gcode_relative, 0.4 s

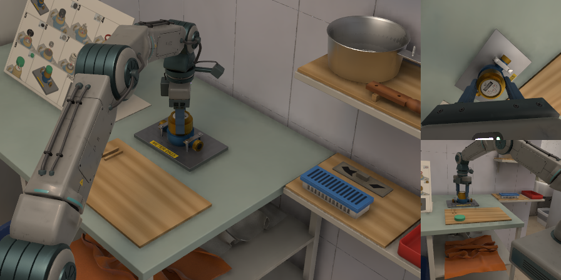R 726 149 867, 0 0 -100, -87 -49 0, 59. Base. Camera -466 -603 1786, 72 40 -57, 50 -87 2

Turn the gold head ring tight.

G91 G1 X-0.6 Y-0.5 Z-0.3 A0.1 B-0.4 C-48.1 S49.9
